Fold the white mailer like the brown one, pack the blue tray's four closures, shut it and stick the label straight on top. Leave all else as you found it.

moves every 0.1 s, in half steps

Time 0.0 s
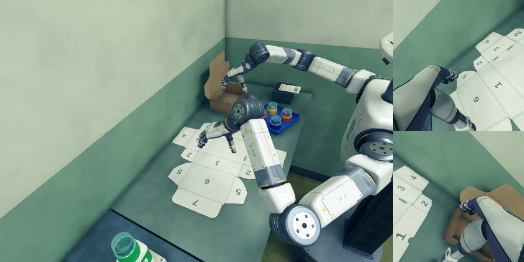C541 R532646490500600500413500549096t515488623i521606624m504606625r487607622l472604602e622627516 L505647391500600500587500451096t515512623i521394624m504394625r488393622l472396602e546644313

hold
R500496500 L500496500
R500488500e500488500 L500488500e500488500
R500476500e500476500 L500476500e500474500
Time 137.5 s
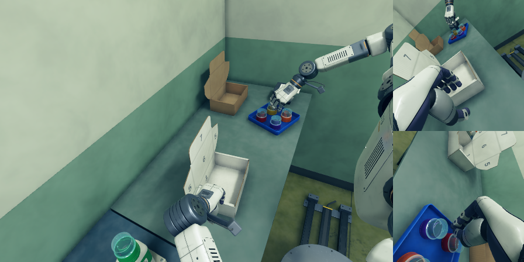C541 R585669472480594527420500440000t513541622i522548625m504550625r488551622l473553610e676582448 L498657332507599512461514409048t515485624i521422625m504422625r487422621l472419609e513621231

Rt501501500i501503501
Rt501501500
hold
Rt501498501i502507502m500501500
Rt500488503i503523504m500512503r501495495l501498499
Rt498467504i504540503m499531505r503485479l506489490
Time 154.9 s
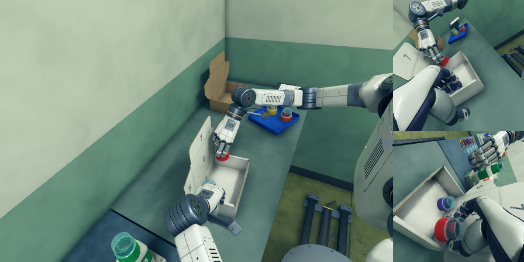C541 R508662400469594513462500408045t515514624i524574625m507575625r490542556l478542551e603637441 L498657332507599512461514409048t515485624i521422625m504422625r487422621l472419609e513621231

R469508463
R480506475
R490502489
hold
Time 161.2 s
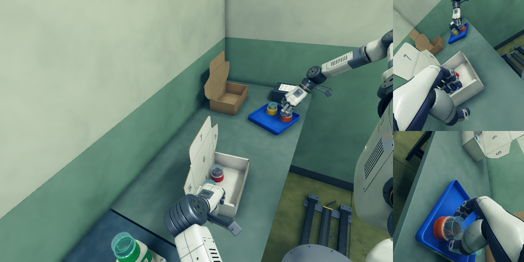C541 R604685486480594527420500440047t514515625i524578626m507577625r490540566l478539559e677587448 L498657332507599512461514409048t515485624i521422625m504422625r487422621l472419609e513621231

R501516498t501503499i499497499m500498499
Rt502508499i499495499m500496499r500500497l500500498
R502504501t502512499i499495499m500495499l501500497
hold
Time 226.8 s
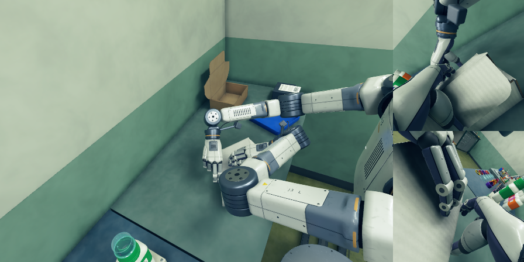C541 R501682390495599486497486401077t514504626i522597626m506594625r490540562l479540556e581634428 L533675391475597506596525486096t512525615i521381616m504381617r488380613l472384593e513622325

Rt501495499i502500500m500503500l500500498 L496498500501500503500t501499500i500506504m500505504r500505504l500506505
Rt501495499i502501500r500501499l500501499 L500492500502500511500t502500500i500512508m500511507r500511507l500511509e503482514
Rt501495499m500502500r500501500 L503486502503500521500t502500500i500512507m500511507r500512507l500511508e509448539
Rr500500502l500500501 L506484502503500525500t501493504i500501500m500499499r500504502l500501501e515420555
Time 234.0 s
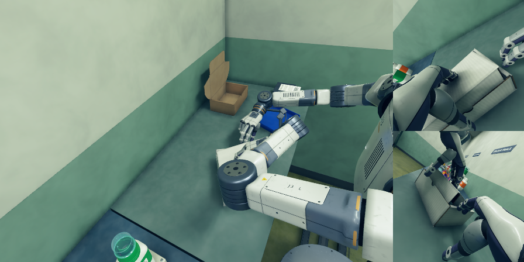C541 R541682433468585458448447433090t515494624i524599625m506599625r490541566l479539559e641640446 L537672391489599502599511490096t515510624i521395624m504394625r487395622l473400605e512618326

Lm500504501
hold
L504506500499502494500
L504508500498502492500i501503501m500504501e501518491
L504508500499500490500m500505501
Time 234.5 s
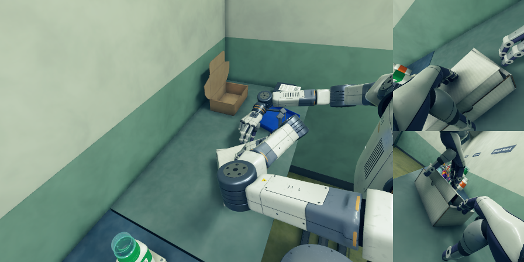C541 R541682433468585458448447433090t515494624i524599625m506599625r490541566l479539559e641640446 L537672391492600501599508490096t515510624i521396625m504394625r487395622l472400605e512619326

L504510500499500490500
L502512501498500489500i500503500
L502514501499500487500i500503500m501505500
L503516499499500490500i500503500m501506500
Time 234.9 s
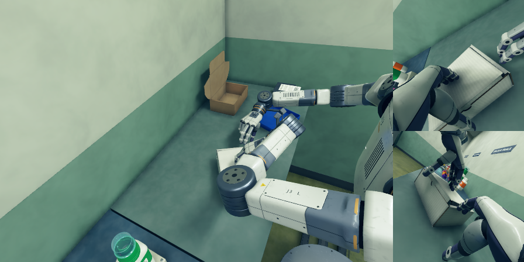C541 R541682433468585458448447433090t515494624i524599625m506599625r490541566l479539559e641640446 L537674391498600500599502490096t515510624i521399625m504394625r487395622l472400605e512621324

L503516499499500490500i500498500
L502514501i500496500
L500508500500500496500
Lm500504502
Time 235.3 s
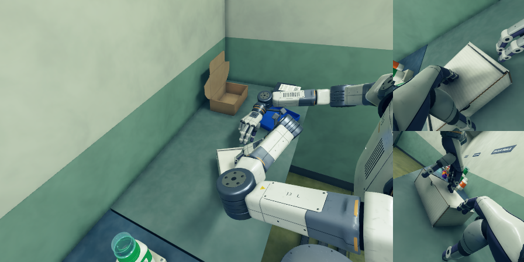C541 R541682432468585458448447433090t515494624i524599625m506599625r491541566l479539559e641640446 L538675391502600500599498490096t515510624i522396625m504396624r487395622l472400604e512622323

hold
L502508501
R501498503t500510500i500489500m500490500 L502500501t500487501i499510501m500514501r500510500l500510504e497492501
R499490509t500512500i500488500m500488500 L500484500t500485501i499512501m500514501r500512500l500512505e489470502
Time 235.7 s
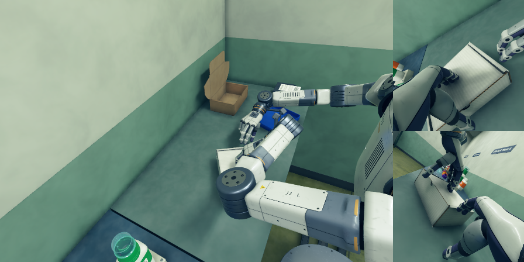C541 R541681433468585458448447433078t515500625i524592626m506594626r490541566l479539559e641639446 L538675391502600500599498490085t515503625i521403626m504404626r487401622l473407608e512622323

R499478516t500510500i500489500m500488500 L496466495499506497500t500487500i500511500m500512500r500511500l500512503e482456498
R504466524499502502500t500510500i500488500m500488500 L487456487499516497500t500490499i500508499m500512499r500511500l500511500e473454483
R513458525499506502500t500511500i500488500m501488500 L480460480499526497500t500488500i500509500m500512500r500511500
R525456521498512503500t500510500i500488500m501488500 L472476473499532497500t500486500i500510500m500512500r500511500l499505498
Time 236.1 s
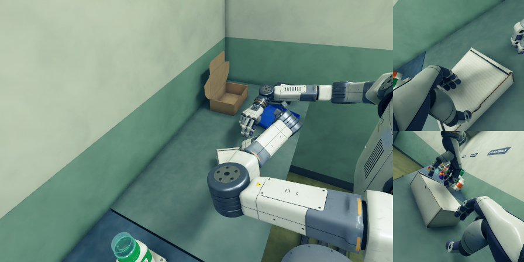C541 R542674438465584459446446435050t515513625i524577626m506578626r490541566l479539559e643637448 L535667388504600499597496476056t515488624i521415626m504419625r487415622l473421609e506613320

R534458517495516504500t500509500i500489500m500488500 L469486471498536499500t500488500i500511500m500512500r500512500l499508499
R542462515495518504500t500509500i500495500m500494500 L469490471498538499500t500490500i500511500m500512500r500512500l500512500
R545462515497520505500t500502500i500499500m500499500 L471490472500538500500t500491500i500512500m500512500r500512500l500513500
R545462512496520507500t501510498i499493499m500494498r500500499l500500499 L472490470500536500500t500491500i500513500m500512500r500513500l500505500
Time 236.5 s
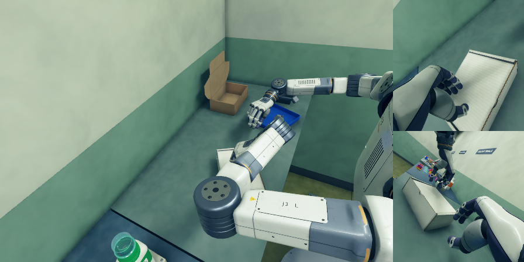C541 R551666441457582462440443444035t515521625i524570626m506571626r490541566l479539559e657629449 L528665382504600498587495451028t515475624i521430626m504434626r487430622l472434609e499608306

R545462512494520506500t500503500i500498500m500498500r500499500l500500501 L470490469498536499500t500490500i500513500m500505500r500512500l500505500e475488424
R545462512495520504500t500511498i500495499m500495499r500500499l501500500e566458490 L470490469499538497500t500497500i500507500m500505500r500506500
R542462512497520505500t499500500i501502500m500501500r499500500l500500501e563466483 L469492471501538498500t500497500i500505500r500504499
R541464510495518504500i500502500m500501500e560476477 L469492471500536500500t500498499i500503499m500501499
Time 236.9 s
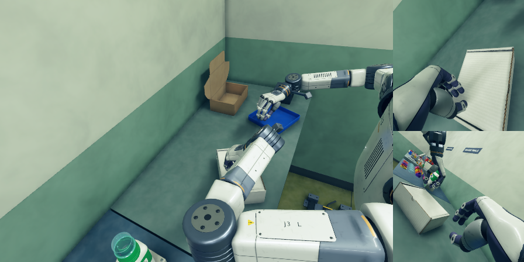C541 R560657444449579466435439455023t515528624i524567625m506567625r490540566l479539560e671620447 L522663376504600496571494429014t515469625i521440626m504440626r487439622l472438609e494605290

R540466511495518504500e556488472 L472492473498534499500t501489497i500507498m500503499r500501500
R536472511497516505500e548510466 L476492478498530499500t500498499i500502499m500501499
R528478508498512503500e535522468 L480494483500522500500t500493498i500503499m500503499
R517484506499508502500e522524473 L487496487500514500500t501489496i500505498m500503499
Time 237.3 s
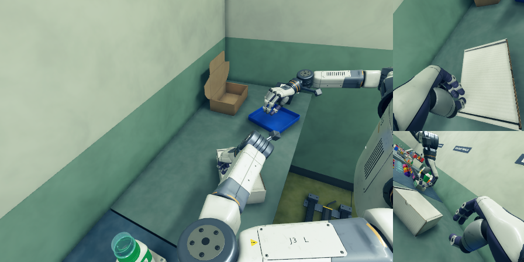C541 R566651446443577470432436464027t515526624i523568625m506568625r490540566l478539560e681621440 L517661371503600495555494417003t516461622i521445624m504442624r487440622l472438609e493602279

R510492504e511516483 L493498493499508497500t501488496i500506498m500503499
R504498500 L497500498t501493498i500503499
R502500501 L497500501500502500500t499509504i500494502m500496502
Lm500496502
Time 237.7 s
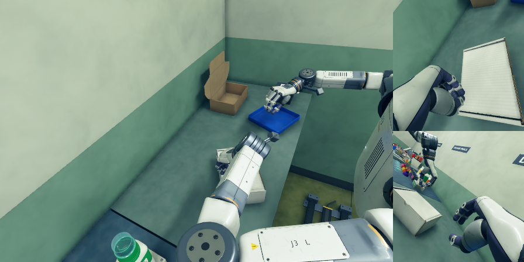C541 R567651446443577471432436464027t515526624i523568625m506568625r490540566l478539560e683623438 L517661371504600494553493415002t515460623i521443625m504442625r487440622l472438609e493601277

Li500496501
R500500500498502499500
R500498504
R497496512497504498500 Lt500501500
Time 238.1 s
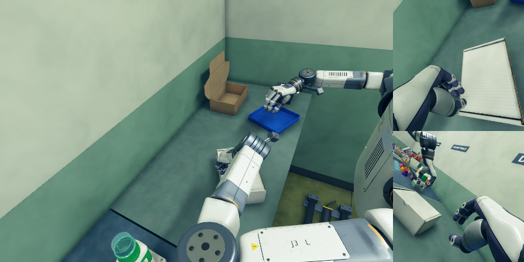C541 R567650447443577471431436466027t515526624i523568625m506568625r490540566l478539560e683623438 L517661371504600494553493415009t515465625i521441625m504441625r487440622l472438609e493601277

R493494522496506495500
R491492530494510491500e492496509
R488492537490514489500e488496511
R486498541488518485500e489488514
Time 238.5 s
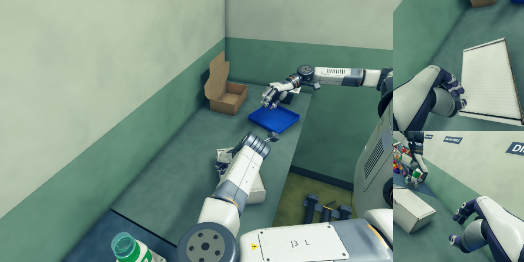C541 R565649453446579471425439475027t515526624i523568625m506568625r490540566l478539560e681621440 L517661371504600494553493415010t515466625i521441625m504441625r487440622l472438609e493601277

R484510544487524480500e485478519
R484524544483528475500e484474521
R484532547481532474500e483468523
R486538555481536471500e483462523
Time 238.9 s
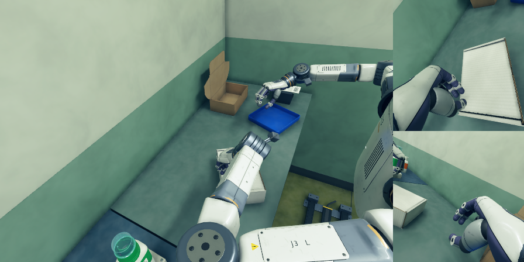C541 R562655463455584470412452500027t515526624i523568625m506568625r490540566l478539560e678616444 L517661371504600494553493415010t515466625i521441625m504441625r487440622l472438609e493601277

R492540564482542472500e483458523
R499536573483548475500e484454521
R506532584485552476500e484446521
R514524597489556481500e483442520
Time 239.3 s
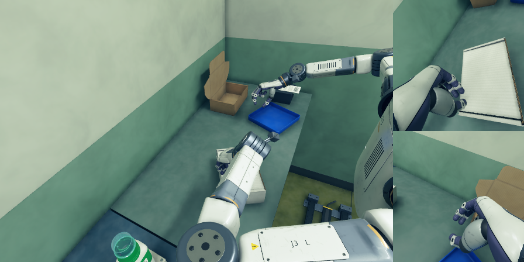C541 R563662480461588474411471537027t515526624i523568625m506568625r490540566l478539560e674606449 L517661371504600494553493415010t515466625i521441625m504441625r487440622l472438609e493601277

R523516605491558487500e486440515
R534504617496562495500
R547498620506560502500e488432507
R555502604519550507500e492440505 Le500502500
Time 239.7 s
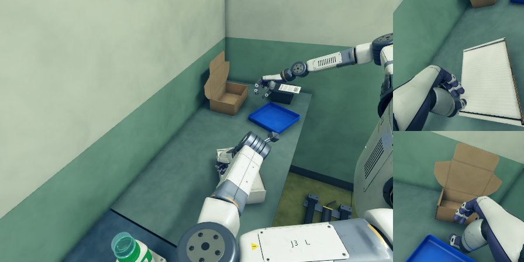C541 R571663504455589492434473570027t515526624i523568625m506568625r490540566l478539560e671594452 L517661371504600494553493415010t515466625i521441625m504441625r487440622l472438609e493601277

R559504585530540509500
R564500574534534510500
R576498570537530509500
R593500569538530508500
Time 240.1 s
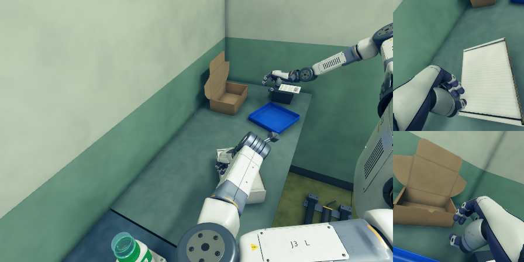C541 R585663521451583525455450574027t515526624i523568625m506568625r490540566l478539560e671586452 L517661371504600494553493415010t515466625i521441625m504441625r487440622l472438609e493601277

R613506568539528506500
R624510555537522505500
R625506542537514505500
R620498527537506505500
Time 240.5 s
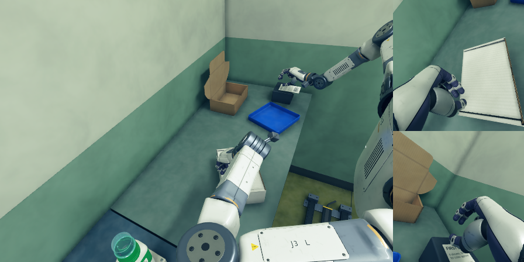C541 R611663533453571553466430563027t515526624i523568625m506568625r490540566l478539560e671584452 L517661371504600494553493415010t515466625i521441625m504441625r487440622l472438609e493601277

R608490512536500504500
R594482498531494503500
R583478489527490503500
R572478480524486503500
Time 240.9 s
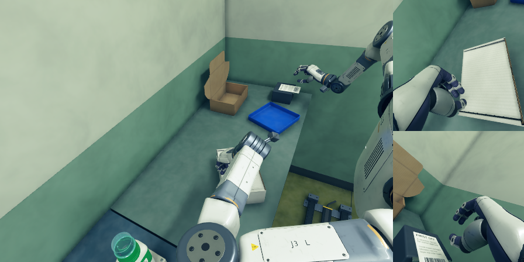C541 R630659533448557564465418545027t515526624i523568625m506568625r490540566l478539560e671584451 L517661371504600494553493415010t515466625i521441625m504441625r487440622l472438609e493601277

R561478475521484501500e509504496
R554478471516482501500
R545480470513482501500
R538484470509482501500
